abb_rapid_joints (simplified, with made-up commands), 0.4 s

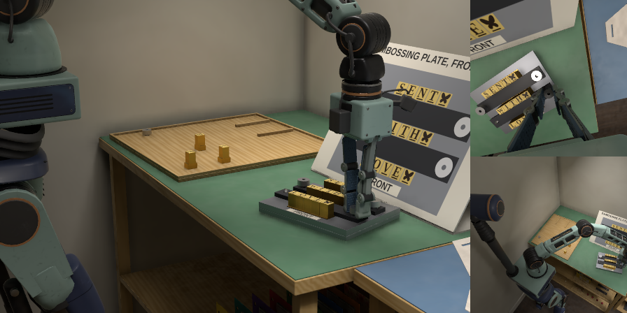R joints 32 68 -32 64 35 58 114, 454 -471 51, 0 1 -100, -1 -100 -1, 21. Torso joints 412. Base. Camera -292 -1476 498, 44 85 -28, 89 -46 -2
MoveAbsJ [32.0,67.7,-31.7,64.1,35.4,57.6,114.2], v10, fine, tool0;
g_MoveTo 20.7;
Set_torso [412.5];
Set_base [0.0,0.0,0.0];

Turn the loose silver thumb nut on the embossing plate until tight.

MoveAbsJ [32.0,67.5,-31.8,64.3,35.4,57.7,114.7], v10, fine, tool0;
g_MoveTo 32.9;
Set_base [-0.1,0.0,0.0];
